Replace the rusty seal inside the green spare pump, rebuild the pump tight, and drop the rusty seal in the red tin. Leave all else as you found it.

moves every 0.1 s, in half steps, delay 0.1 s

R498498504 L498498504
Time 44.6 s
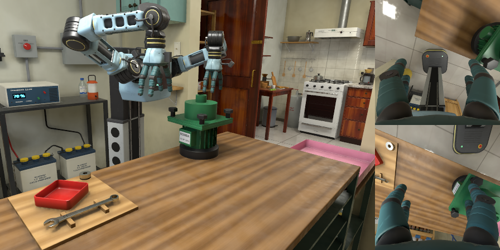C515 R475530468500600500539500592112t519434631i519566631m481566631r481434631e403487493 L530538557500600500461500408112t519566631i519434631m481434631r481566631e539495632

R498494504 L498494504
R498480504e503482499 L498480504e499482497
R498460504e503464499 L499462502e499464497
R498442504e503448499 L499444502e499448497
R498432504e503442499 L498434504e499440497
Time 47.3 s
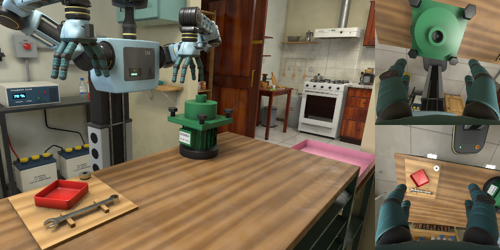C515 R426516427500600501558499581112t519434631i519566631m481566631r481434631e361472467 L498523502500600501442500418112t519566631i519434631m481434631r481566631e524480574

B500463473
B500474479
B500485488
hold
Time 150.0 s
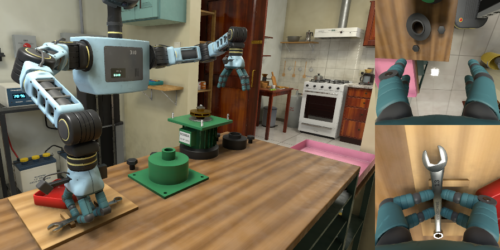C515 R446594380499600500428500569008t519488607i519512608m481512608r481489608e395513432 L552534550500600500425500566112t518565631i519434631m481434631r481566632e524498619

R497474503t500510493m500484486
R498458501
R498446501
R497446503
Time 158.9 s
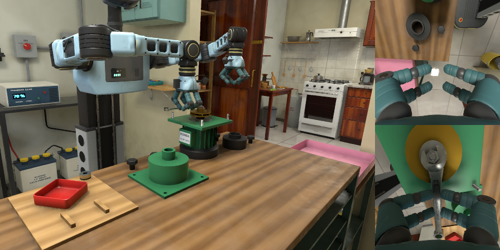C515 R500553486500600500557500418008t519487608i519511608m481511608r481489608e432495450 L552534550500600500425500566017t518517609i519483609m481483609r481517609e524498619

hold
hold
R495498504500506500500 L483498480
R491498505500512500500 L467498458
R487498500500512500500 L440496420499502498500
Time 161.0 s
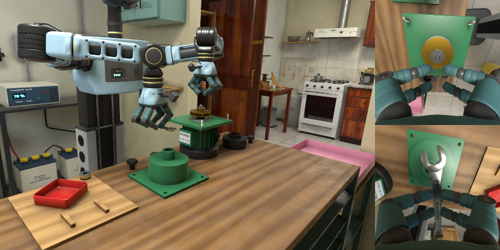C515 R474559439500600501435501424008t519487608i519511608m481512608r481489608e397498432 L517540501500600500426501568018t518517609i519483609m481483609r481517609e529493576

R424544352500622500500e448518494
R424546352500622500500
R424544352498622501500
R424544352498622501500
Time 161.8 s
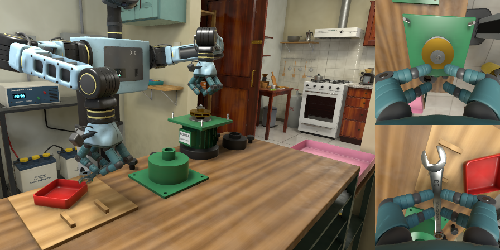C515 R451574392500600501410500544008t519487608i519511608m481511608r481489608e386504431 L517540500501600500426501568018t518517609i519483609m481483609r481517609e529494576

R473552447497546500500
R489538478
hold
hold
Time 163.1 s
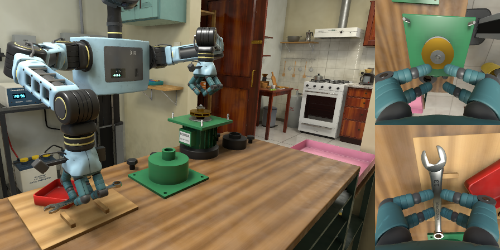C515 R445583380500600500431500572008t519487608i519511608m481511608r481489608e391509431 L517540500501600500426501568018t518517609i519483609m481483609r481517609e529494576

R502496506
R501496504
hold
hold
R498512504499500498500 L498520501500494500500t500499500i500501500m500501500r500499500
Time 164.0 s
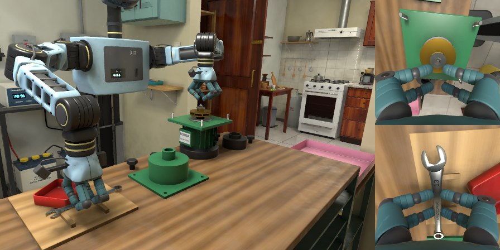C515 R445588380500600500431500572008t519487608i519511608m481511608r481489608e391510431 L516546500501600500423500564013t518515608i519486608m481486608r481515608e529496576

R500538503 Lm500498501
Li500499500
R498510504
hold
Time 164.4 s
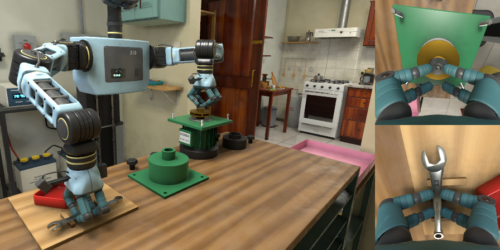C515 R445594380500600500431500572008t519487608i519511608m481511608r481489608e393514432 L516551500501600500423500564015t518516609i519484609m481484609r481516609e529498576

hold
hold
Rt500506496i500491494m500491494r500509494 L500500503501498502500t500495500i500505500m500505500r500495500
Rt500500501i500499500m500500499r500499500
Rt500498500i500502500m500502500r500498500 Lt500495500i500505500m500505500r500495500
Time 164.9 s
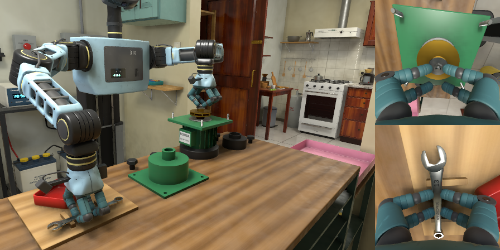C515 R445594380500600500431500572008t519487608i519512608m481512608r481488608e393514432 L516551500500600500423500563012t518514609i519486609m481486609r481514609e529498576

R500494503t500496500i500504500m500504500r500496500 L498498504498498501500t500501500i500505500m500505500r500495500
R500476503i500503499m500503499 Li500499500m500505500r500495500
R500452503 L500500503500498500500t500501499i500499500m500505500r500495500
R500432506i500502500m500502500r500498500 L500500503500498500500m500505500r500495500
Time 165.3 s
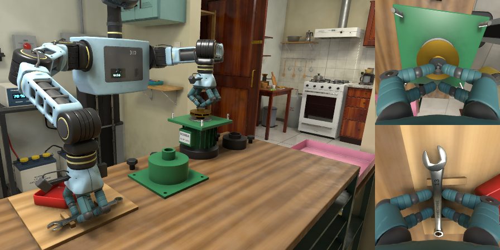C515 R446593380500600500431500572016t519484608i519515609m481516608r481485608e393514432 L516551500499600500422500563009t518514610i519488610m481491609r481508609e529498576

R500420516i500502500r500498500e478460495 L498498504500492500500t500496498i500505498m500503498r500498498
R510410546t500499501e465452496 L495498507500466500500i500506497m500502497r500498497
R523402583m500501501r500499501e456448498 L491498508500434500500i500506497m500502497r500498497
R534400618m500501501 L484500509500396500500t500498499m500503498r500497498
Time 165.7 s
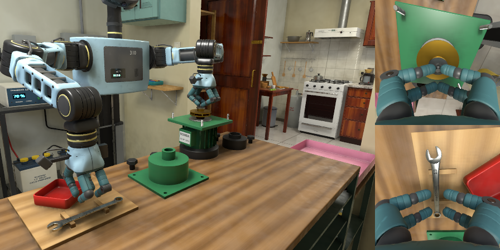C515 R446581383500600499431501572018t519483608i519517609m481517608r481483608e389508431 L516550500499600500417499556005t518511608i519490608m481493608r481506608e529498576

R540400637i500501501 L479502510500368500500t500498499i500504498m500503498
R542402645 L475502505500350500500r500497498e498490494
R542402645 L473500502500342500500t500497499i500505497m500504497r500496497e495484488
R542404645 L472500495500338500500i500506497
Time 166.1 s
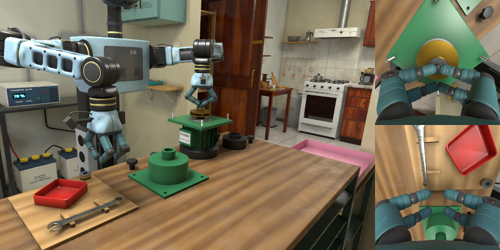C515 R453565403501600499431501572019t519482609i519518609m481518609r481482609e381501431 L513550501500600500400500490004t518511608i519490608m481494608r481506608e529497576

R543404647 L474500491500338500500i500507496m500505496r500495496
R543404647 L477502485500338500500t500497498
R542404648e541458505 L482502481501340502500t500496498i500508495m500506496r500494496
R540404647e549452508 L486502478501338502500t500496497i500509494m500506495
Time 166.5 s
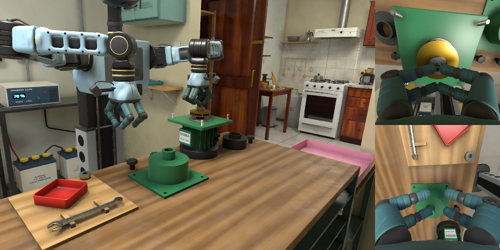C515 R460551425501600499431501572020t519482609i519518609m481518609r481482609e382496431 L510550499500600500444500417004t518510608i519490608m481494608r481506607e529495574

R538408641e557448512 L491502477501338502500m500507495r500493495
R533422619 L496502474500338500500t500495497i500510493m500508495
R525440591 L502502475500338500500i500511493r500492495
R515462558 L508502475500338500500m500508494r500492494
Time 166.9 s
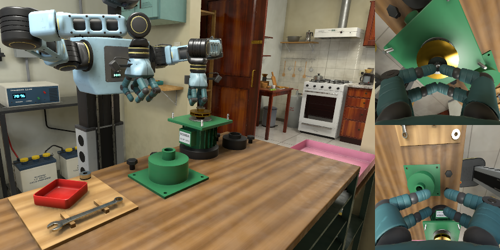C515 R466537446500600498431501572020t519482609i519518609m481518609r481482609e389488433 L509550496500600500527500404003t518510608i519490608m481494608r481505607e527493571

L513502478500338500500e492488481
L517502483500338500500
R500498503 L520502486500338500500
L522502492500338500500
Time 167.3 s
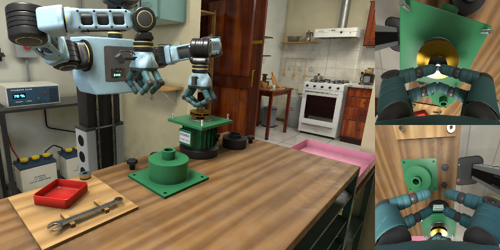C515 R467534451500600499431501572020t519482609i519518609m481518609r481482609e393486434 L512550493500600500591500459003t518510608i519491608m481495608r481505607e526492568

L524502498500340500500t500494496i500511492m500509493r500491494
L524502503500340500500
L522502507500342500500
L518502511500354500500e501488510
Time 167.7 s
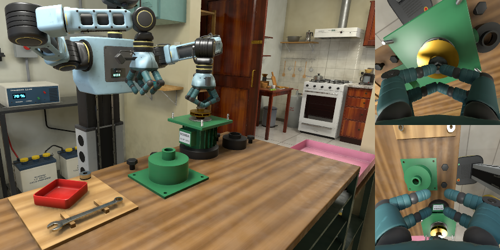C515 R467534451500600500431500572020t519482609i519518609m481518609r481482609e393486434 L515550493500600500591500543003t519510608i519491608m481495608r481505608e526490568

L515502511500376500500e500486513
L509502508500416500500
hold
L503502500500480500500
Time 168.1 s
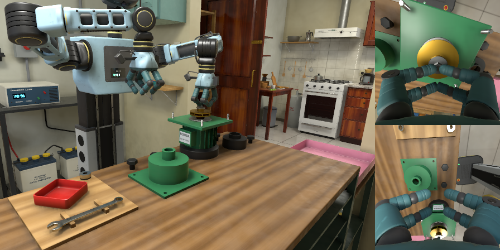C515 R467534451500600500431500572020t519482609i519518609m481518609r481482609e393486434 L517550495500600500548500588003t519510608i519491608m481495608r481505608e526488570

hold
hold
L502502499
hold
hold
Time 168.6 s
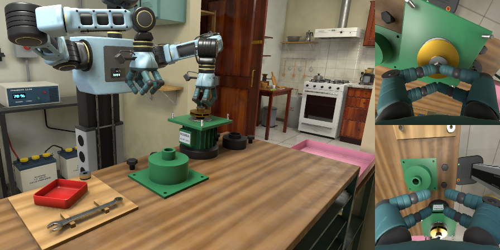C515 R467534451500600500431500572020t519482609i519518609m481518609r481482609e393486434 L517550495500600500543500590003t519510608i519491608m481495608r481505608e526488571

R500502500
R500502497
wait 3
Rr500499500
Rt500495506i500505506m500505506r500495506
Rt500482517i500518517m500519517r500481517
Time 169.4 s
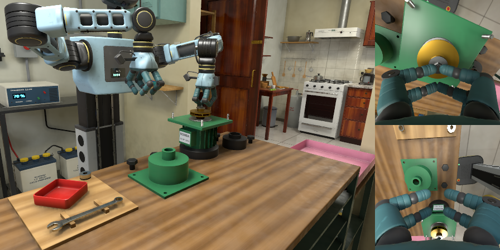C515 R467534451500600500431500572020t519482609i519518609m481518609r481482609e393486434 L517550495500600500543500590003t519510608i519491608m481495608r481505608e526488571

Rt500466522i500536522m500536522r500464522
Rt500461516i500542516m500542516r500458516
Rt500469506i500530508m500530508r500470508
Ri500519500m500519500r500481500 Lr500492494
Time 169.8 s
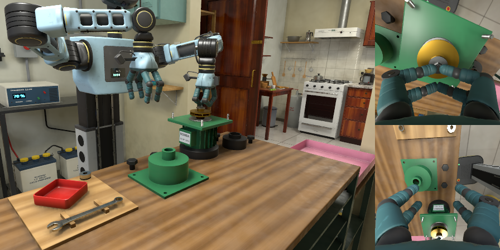C515 R467534451500600500431500572080t519451631i519547631m481547630r481453630e393486434 L517550495500600500543500590003t519510608i519491608m481495608r481505608e526488571

Rt500493499i500508499m500508499r500492499 Lm500508493r500493494
Rm500504500 Li500511491m500507493r500493493
Rt500504500i500496500m500495500r500505500 Lt500495497i500509493m500505494r500495494
Rt500512500i500488500m500487500r500512500 Lt500498499i500504498m500500498r500500498
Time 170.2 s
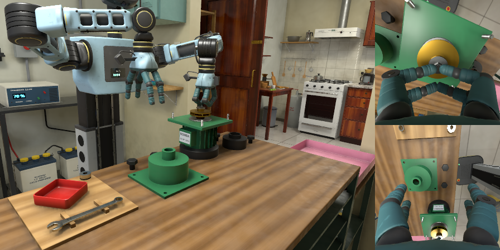C515 R467534451500600500431500572112t519434631i519565631m481565631r481435631e393486434 L517550495500600500543500590003t519510608i519491608m481495608r481505608e526488571

Rt500512500m500488500r500512500 L502500499500506500500t500501500i500499500m500496501r500504501
Rt500511500i500489500m500489500r500511500 L498500494500540500500t500503500i500497500m500494501r500506501
Rt500512500i500489500m500489500r500511500 L494500490500584500500t500505500i500494500m500493501r500507501
Rt500512500i500489500m500489500r500512500 L484500487500626500500i500495500m500495500
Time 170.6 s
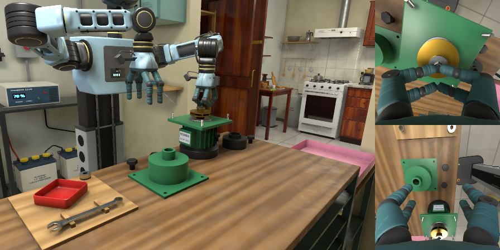C515 R467534451500600500431500572091t519447631i519554631m481553631r481447631e393486434 L518550495500600500547500588004t519511608i519491608m481491608r481508607e526488570

Rt500511500i500489500m500489500r500511500 L478498490499650498500
Rt500511500i500489500m500489500r500511500 L474498494499660498500t500500501m500496501r500504501
Rt500512500i500489500m500489500r500511500 L472498498499664498500i500499501m500497501
Rt500512500i500489500m500488500r500512500 L473500502500666500500
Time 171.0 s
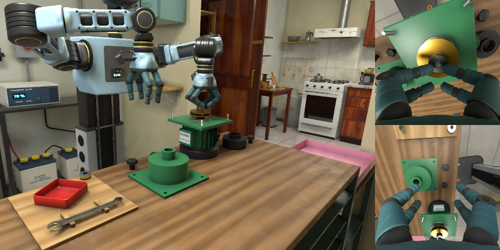C515 R467534451500600500431500572065t519460631i519542631m481541631r481459631e393486434 L515550493500600500593500536013t519516608i519486608m481486608r481514608e526490568

Rt500512500i500488500m500488500r500512500 L474498506500666500500e502510499
Rt500511500i500488500m500488500r500512500 L475500514500666500500e503506503
Rt500506500i500489500m500494500r500505500 L477498519500666500500
Rt500504500i500494500m500494500r500506500 L483498523500666500500m500501500r500499500
